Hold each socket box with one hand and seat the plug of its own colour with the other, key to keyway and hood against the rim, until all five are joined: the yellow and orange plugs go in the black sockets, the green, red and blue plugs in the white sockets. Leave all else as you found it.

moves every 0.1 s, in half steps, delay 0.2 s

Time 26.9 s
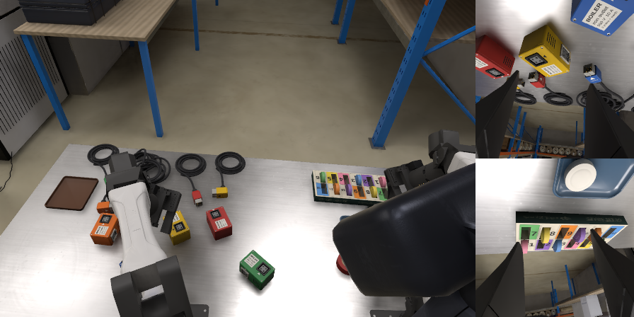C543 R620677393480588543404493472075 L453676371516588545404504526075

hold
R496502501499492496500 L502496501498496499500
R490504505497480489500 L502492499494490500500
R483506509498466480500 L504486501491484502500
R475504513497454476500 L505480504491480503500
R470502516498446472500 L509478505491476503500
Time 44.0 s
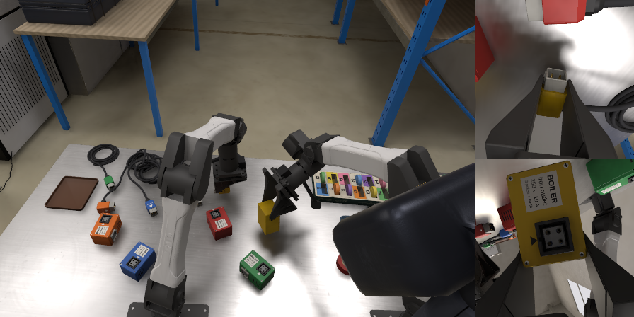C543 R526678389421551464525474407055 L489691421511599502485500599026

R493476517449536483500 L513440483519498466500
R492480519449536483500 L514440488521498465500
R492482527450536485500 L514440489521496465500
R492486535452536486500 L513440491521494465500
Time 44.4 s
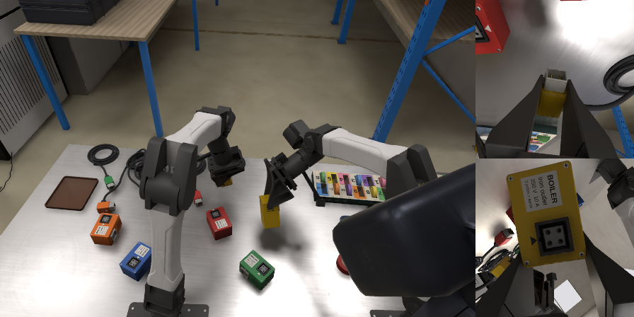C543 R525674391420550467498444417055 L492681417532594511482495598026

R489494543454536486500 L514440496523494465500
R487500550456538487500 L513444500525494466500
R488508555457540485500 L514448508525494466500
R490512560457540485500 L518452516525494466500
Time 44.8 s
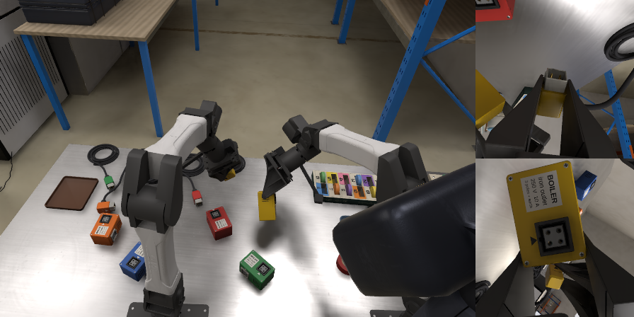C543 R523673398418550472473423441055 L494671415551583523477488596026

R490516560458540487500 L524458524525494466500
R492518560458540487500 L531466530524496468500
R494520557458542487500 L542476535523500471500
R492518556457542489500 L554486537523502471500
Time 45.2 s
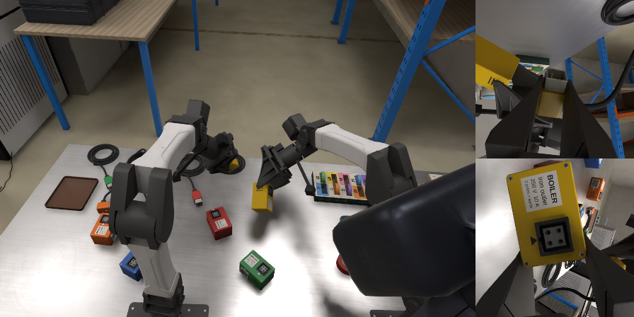C543 R522677408417552479452415476055 L498665418566566535469481593026

R493514552459542490500 L561490535521504473500
R493510550459540490500 L569492529520508475500
R493506546459540492500 L574498524520510477500
R491502545459542492500 L574508518517510478500
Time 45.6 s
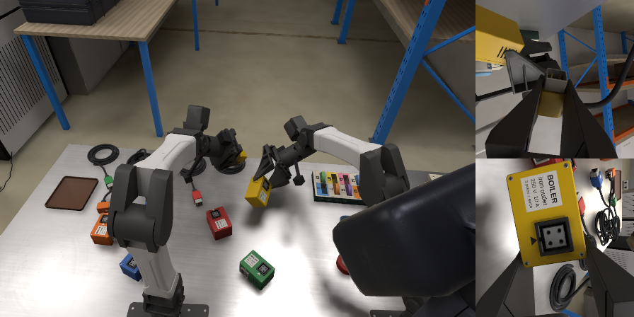C543 R521682417418556487443420515055 L507664425576549542465476591026

R491498543459542492500 L570516511512510481500
R492496541458542494500 L561516504511510483500
R492496539458542494500 L550516500511510484500
R493496538458542494500 L537518501510508486500
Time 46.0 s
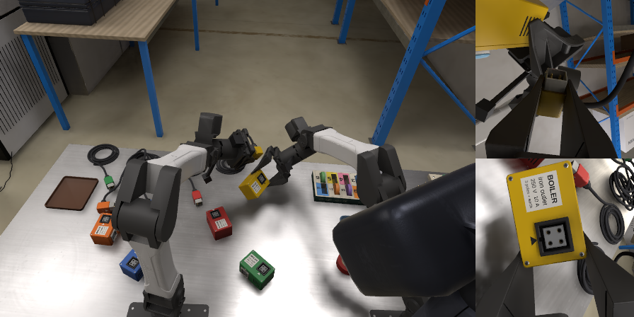C543 R520684424420560492446435553055 L520666428583535543466472590026

R494496534464538495500 L520520504
R495492532467534498500 L505520504
R496494526475528499500 L501516504504504495500
R498494520483520501500 L503512503
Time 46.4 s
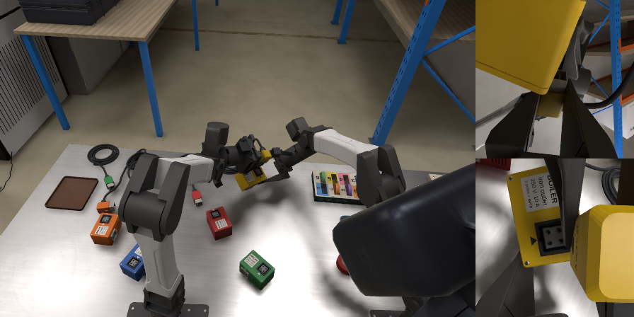C543 R519684429422563497461456581055 L524670429586528542466470589026

R500494515491512502500 L501508504
hold
hold
hold
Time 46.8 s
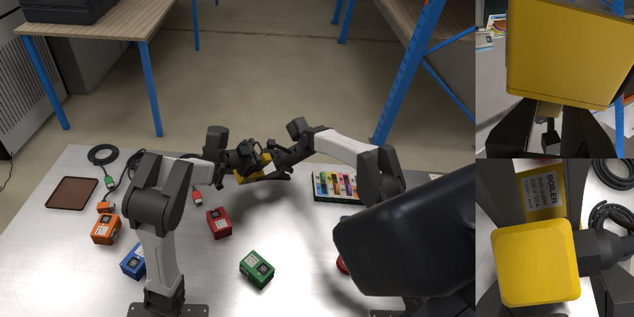C543 R518684432423564498470466589055 L525672429587527541466471589026

L494502505506502500500
L488506505508502500500
L488508505509502498500
L493508504509502498500
L494506505
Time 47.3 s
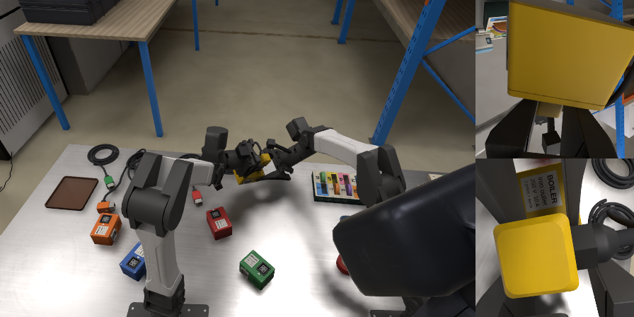C543 R518684432423564498470466589055 L523673429587527542466469589026

hold
hold
hold
L499502504506502500500
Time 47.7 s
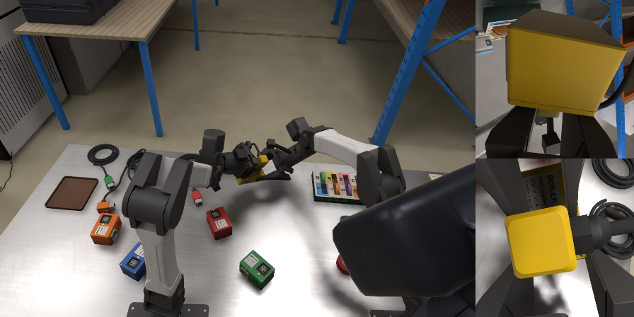C543 R518684432423564498470466589055 L522674429587526542466468588026

L499504504
L497506503
R498488506500500506500 L497510503502502499500
R496468505503500511500 L495532490493500502500
R494450505506498516500 L491552483484498504500
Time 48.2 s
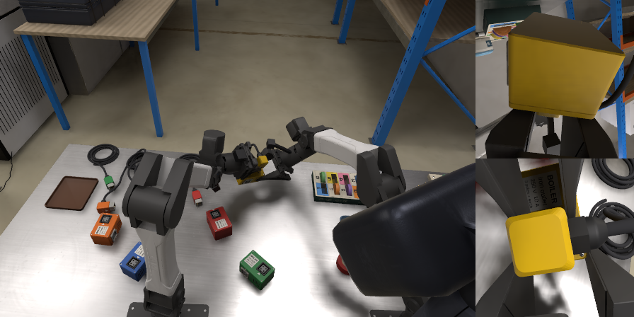C543 R518684432423564498470466589055 L522675429587526542466467588026

R497454503504498514500 L477544499489494507500
R501460502503498511500 L470528518498492508500
R494454498502496513500 L474528517498488506500
R491446495504494516500 L479532508494486505500
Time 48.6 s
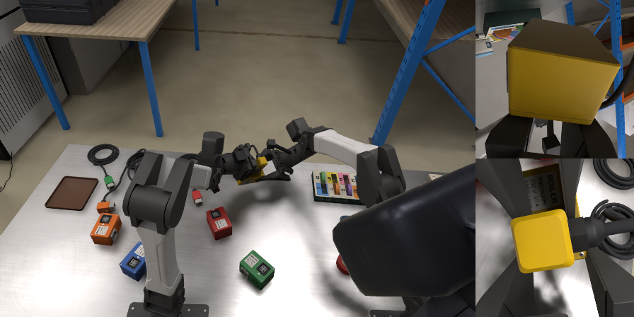C543 R518684432423564498470467589055 L521676430586526543466467588026

R496444507506498516500 L479546494484492506500
R505440518507500517500 L477566480470500510500
R502424515510498522500 L468584476464496514500
R498402508511494526500 L456604474459484517500
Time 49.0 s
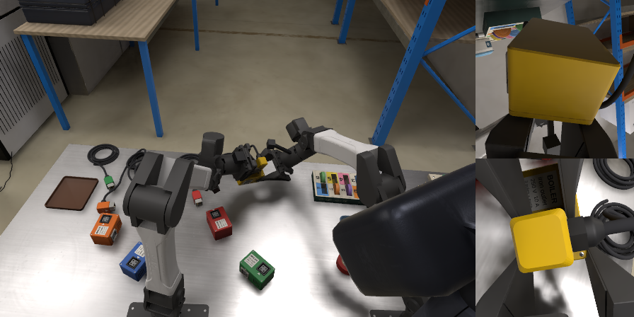C543 R518684432423564498470467589055 L521676429587526543466467588026

R495382503513490533500 L444626471456476520500
R492364498514488538500 L436642468451472525500
R492362498513488539500 L434646468
R492362498
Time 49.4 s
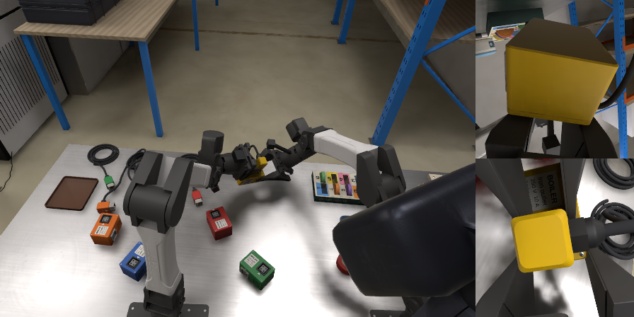C543 R518683432423563498470466589055 L521677430587527542467468589026

hold
L434646468448472526500
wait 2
R489328486515482548500 L418672453436468533500
R487306480517478555500 L408690443426464536500
R489322482516480551500 L417672450434468532500
R488344486514484544500 L430644460446472528500
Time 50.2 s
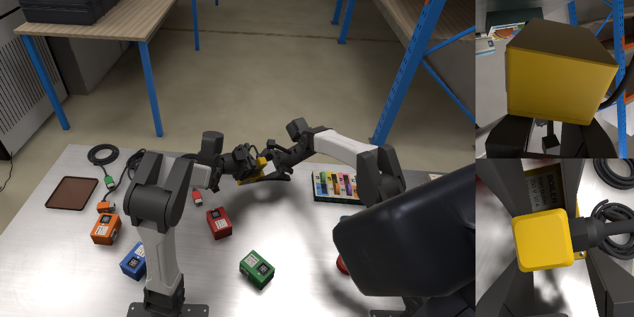C543 R518684431423564498470466589055 L521677429587527542467469589026

R489366488511486539500 L444620471456478522500
R488390492509488532500 L456594480466482517500
R489418497507492525500 L472562488478488510500
R492444500506496516500 L487532496490494505512
R494458500504496514500 L494514498497496503500
R494468500503498511500 L498502501499498502500
R494470500503498509500 L498500501502498501500
L494500500
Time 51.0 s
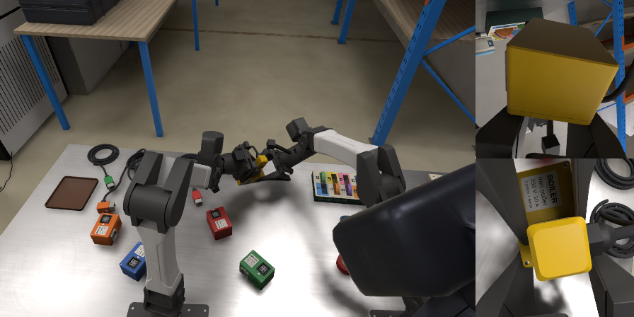C543 R518684431423564498469467589055 L522676429587526541467468589038

L483500495499498502500
L474498484
L467492478498500501500
L468490480
L479492487
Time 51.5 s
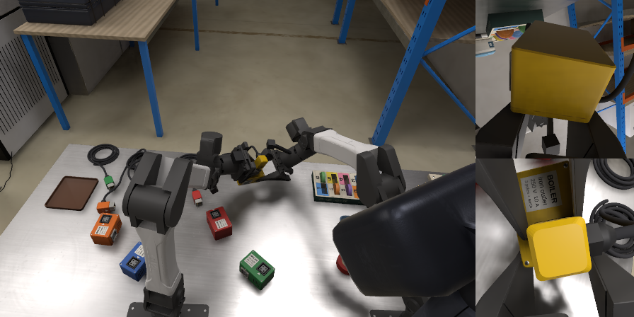C543 R518684431423564498470467589055 L519676428587526541467468589038

hold
hold
L497500491
R497472503 L496498493
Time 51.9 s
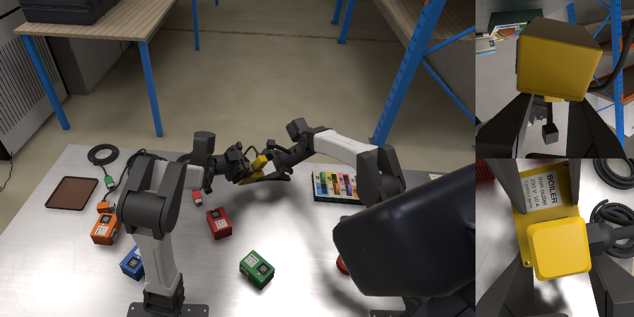C543 R518684431423564498470467589055 L516675427587527542467469589038

R506478508513492504500 L491488495499502502500
R517484513524486497500 L486478498498504501500
R530484519536478490500 L482470499493506502500
R541484523546472487500 L475464499493506504500
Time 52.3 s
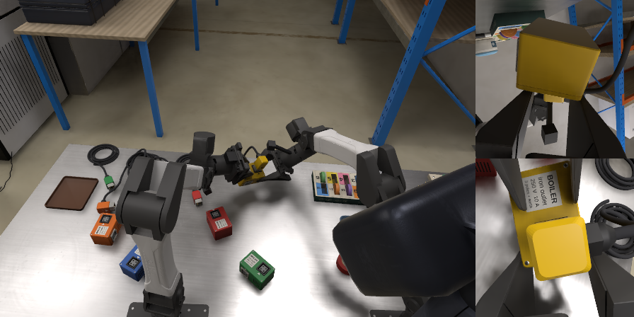C543 R520685431425566498464462585055 L515675426587528540469471590038

R549484519546468485500 L476458495491506502500
R548486512545464482500 L479456494492508500500
R547488504541462481500 L481460494490508499500
R543488496539460480500 L484464499488506498500
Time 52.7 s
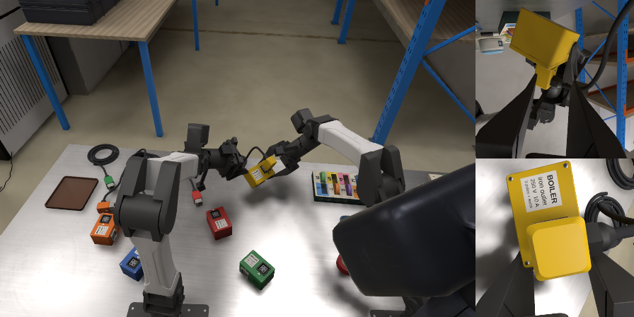C543 R530684434437577505439446558055 L510670425588534532473479594038

R539480487537458480500 L486466504487506496500
R535472481535454479500 L488470511485506495500
R535466479534454479500 L490478518483506495500
R530464476534452479500 L495484524483506495500
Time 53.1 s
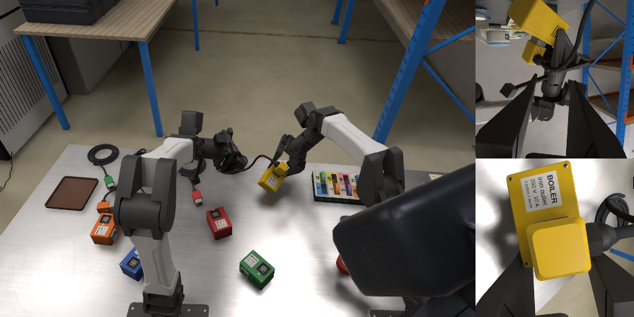C543 R539684431450586507417450523055 L508663426590535526476488596038

R527472466528450477500 L500490527483504495500
R525468457524450476500 L503494530485504493500
R521458456524450476500 L508498529485506493500
R521452458526448476500 L512502529487506496500
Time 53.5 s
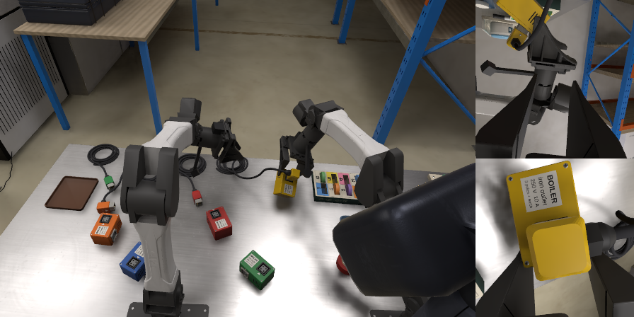C543 R545686426463593506407464492055 L508661430591535521479497598038

R520452456521448477500 L515508525487506496500
R521458452518448474500 L518512524487506496500
R519464449517446472500 L523516521487508496500
R519468449517446472500 L526520516486508498500
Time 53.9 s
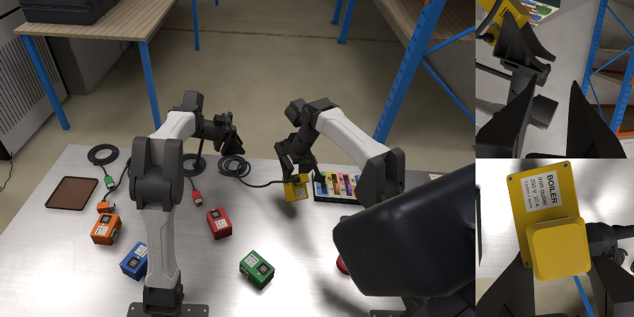C543 R549682420478597509412484456055 L511662435593534515482506598038

R515466457516446474500 L528522512486508498500
R513466462518446476500 L528522511488508498500
R510466466520446477500 L529522507488510498500
R511470464518444474500 L530522503488510498500
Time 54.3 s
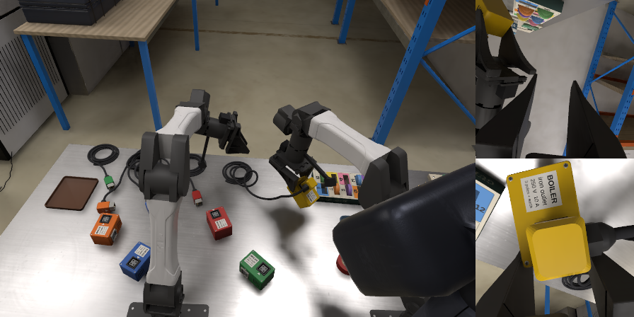C543 R551680412493599513432505427055 L515665439593535509486513598038

R509472469516444474500 L530522497488510498500
R508474473516444474500 L531522493488512498500
R506478479516444474500 L533522489488512498500
R505482483516444474500 L533520487488512498500
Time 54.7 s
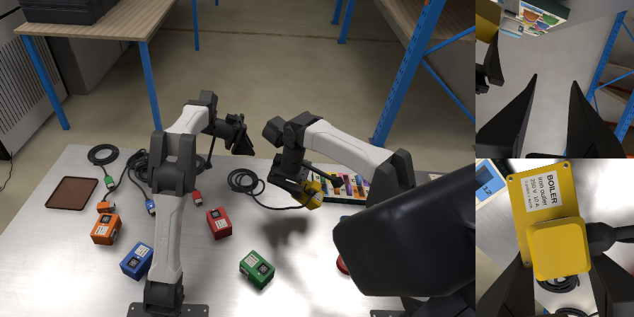C543 R552678406504598520465521409055 L520669438594535501492520598038

R503484489516444474500 L530518484487510500500
R500486494514444473500 L530516484489510501500
R498488501514444473500 L529516479490512499500
R493494508514444473500 L530516478490512499500
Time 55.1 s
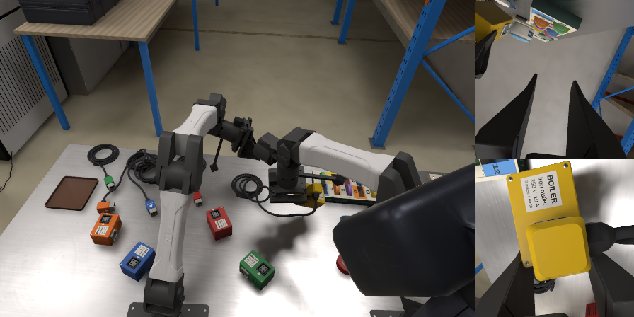C543 R552679403512595529505529404055 L525671436593536493497527596038

R490502514511444472500 L528514477489512501500
R485510521509444471500 L528512475489512501471
R481512530509444471500 L526512475490510499500
R477518535507444469500 L525512472490510499500
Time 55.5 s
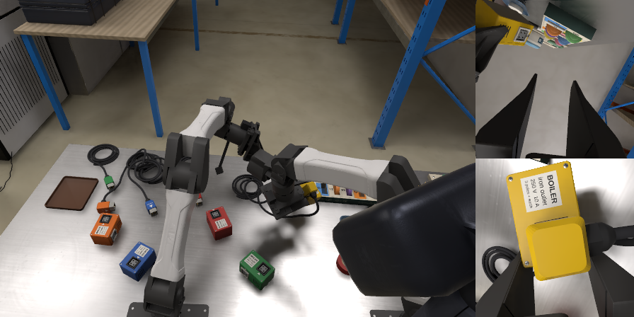C543 R550683404515591537545527415055 L529673432592536484504532595027

R479526544505446468500 L525510472490510499500
R481538551503448468500 L525510472489512501500
R479546550503450468500 L526508470489512501500
R482546547503456470500 L523506471490510499500
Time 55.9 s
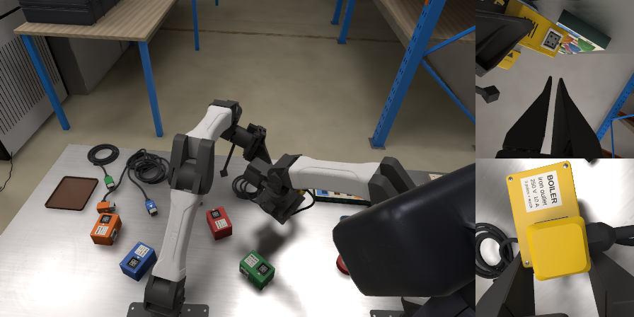C543 R545689412516588544577517438055 L533674427590536476509537592008

R490544541504468478500 L521504473492510500500
R497540530505482485500 L517504478494508500500
R500532521507492492500 L515506484496506499500
R502524515506496493500 L514508489496506499500
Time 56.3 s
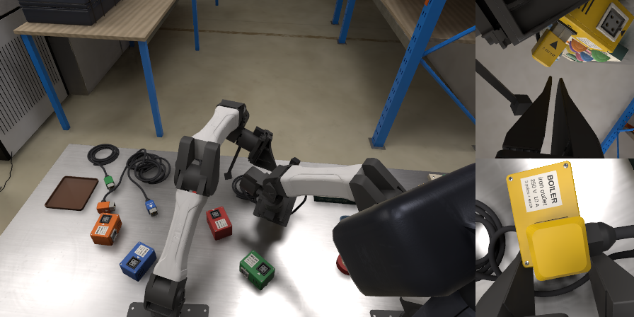C543 R541698417517587547591505458055 L537674422588535470515541590008

R503518509 L511508491
hold
hold
hold
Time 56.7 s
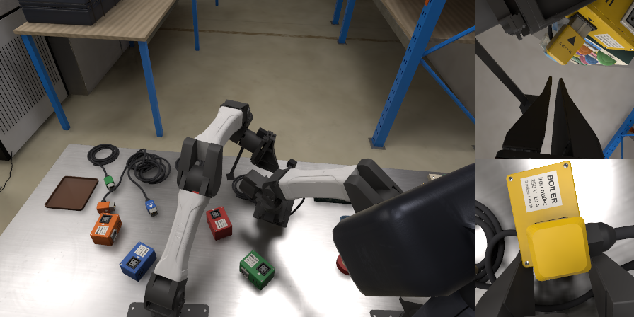C543 R541699419517586549591505460055 L538674421588535468516541590008

L513508491
L520510487497502497500
L525514485
L525506487499502498500
L519496491
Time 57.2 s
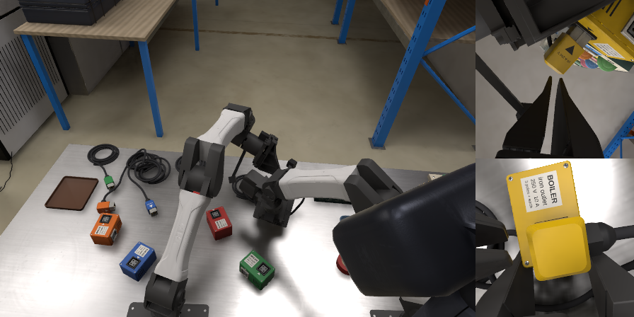C543 R541699419517586549591505460055 L540678419588534466517544588008

L516502488502504499500
L510530488502504507500
R503516505501498496500 L501564490501506517500
L486604490503508530500
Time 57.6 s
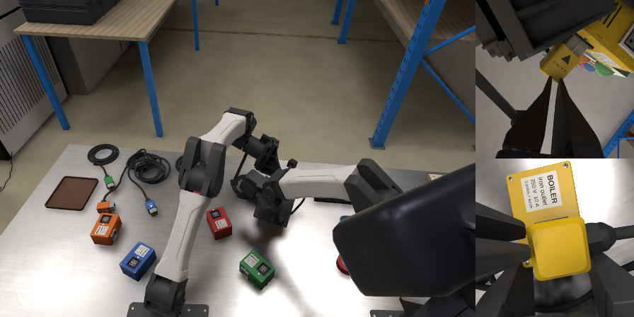C543 R541699419518586549591505459055 L541679420588534467516544588008

L470644487501510544500
L451684481501512559500
L432722477501516573500
L412760472499520587500
L397786469497522599500
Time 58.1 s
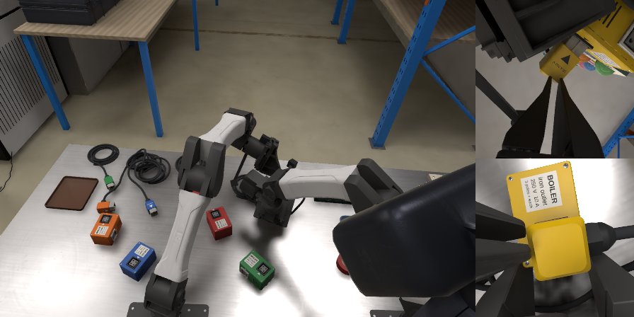C543 R541700419518586549591504459055 L540681420588535468515543589009

L406764472498520591500
L420740474499518581500
R501516504 L451656469492514548500
L448658472
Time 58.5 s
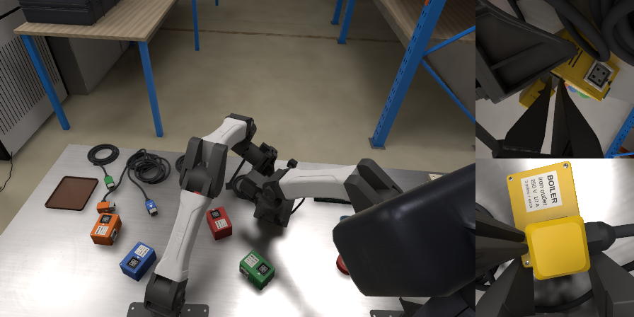C543 R541699419518585549591504459055 L537691420583546467511544589008

L448658472496514555500
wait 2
L463628476495512544500
L471608479495510536500
L456636479496512547500
L437676475496516561500
L414710468494518575500
L394738462494522588500
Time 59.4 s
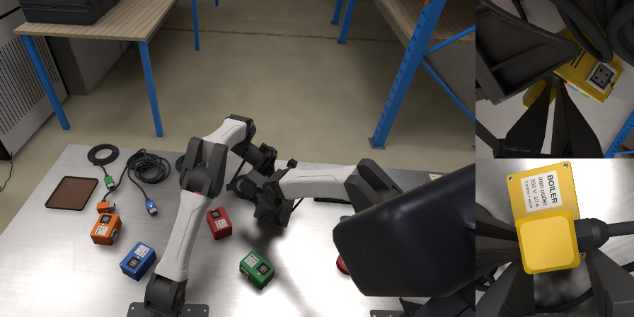C543 R541700419518585549591504459055 L537691420582546467512543589008

L391744461492522589500
hold
L391742461
L391742461491520585500
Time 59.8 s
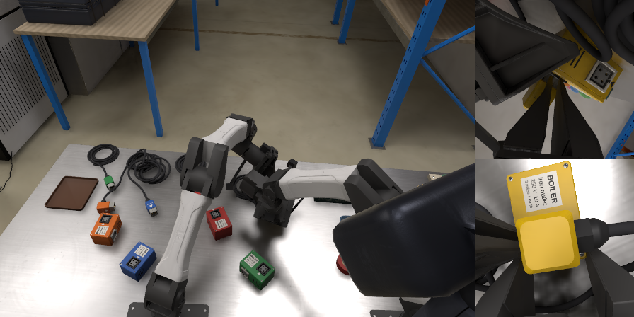C543 R541700419518585549591504459055 L537692420581549467511542590007

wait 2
L413704470493516571500
L436668477494512557500
L456634479492508541500
L476596482494506527500
L493556488493504515500
L509518490495502503500
L519490491496502493500
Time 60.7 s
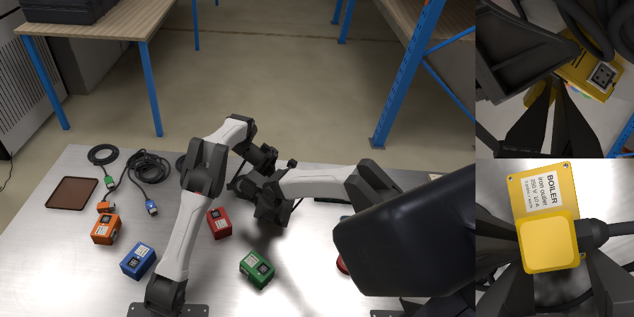C543 R541699419518585549591504459055 L538690420582546466512544589008

L523470494498500487500
L523468494498502487500
L521474494501502490500
hold
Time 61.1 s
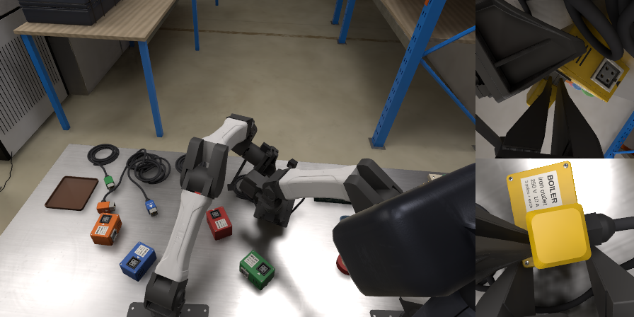C543 R541699419518585549591504459055 L539688419584542466513545588008

hold
L503482497498502493500
L491480503497500495500
L489472509
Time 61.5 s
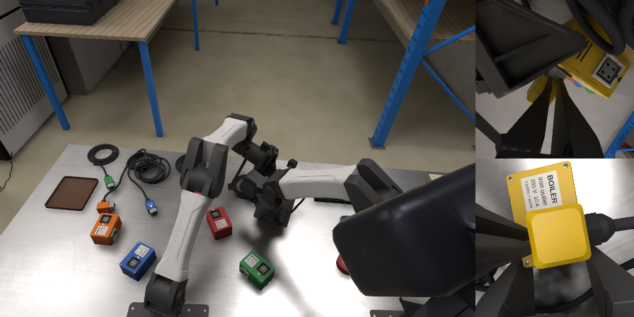C543 R541699419518585549591504459055 L538687420584541466514545588008

L493468510
L501470519504498493500
L509472526511498491500
L516478522511500493500
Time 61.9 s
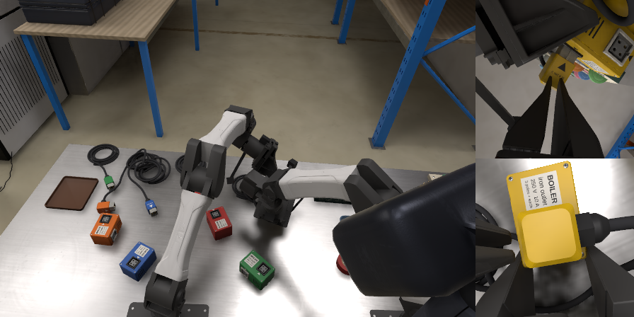C543 R541699419518585549591504459055 L538680421585541467515542590008

L524480511
L526484491497502495500
L530490469489504495500
L529492465487506496500
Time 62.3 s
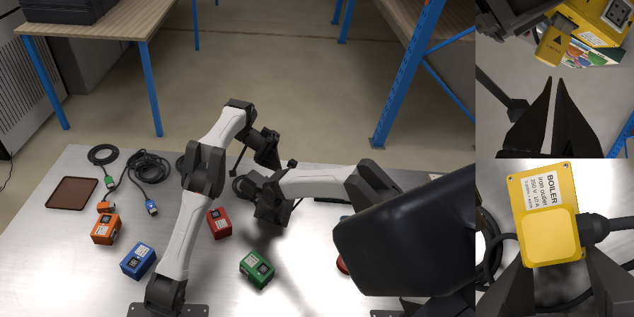C543 R541699419518585549591504459055 L541676424586540469516537592008

L524492470488504498500
L520488481493502496500
L516492488497502495500
L512488493
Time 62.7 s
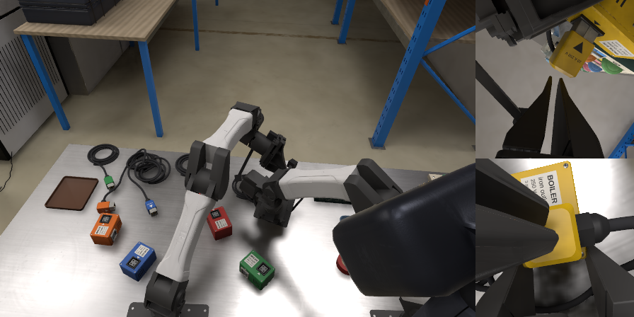C543 R541699419518585549591504459055 L545676419586537464519544588008

hold
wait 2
L497494503501500496500
L490502505
L495506503499500498500
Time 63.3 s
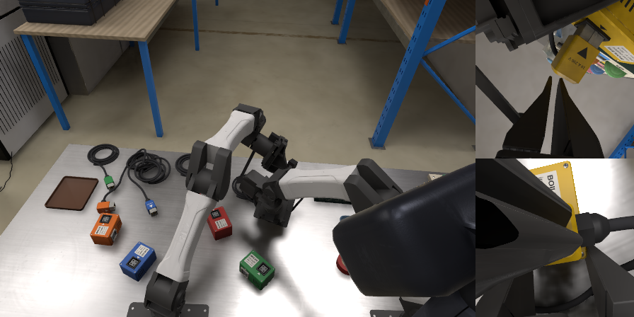C543 R541699419518585549591504459055 L545677418586536463519544588008

L495508503
hold
L496510501
L491530503496500505500
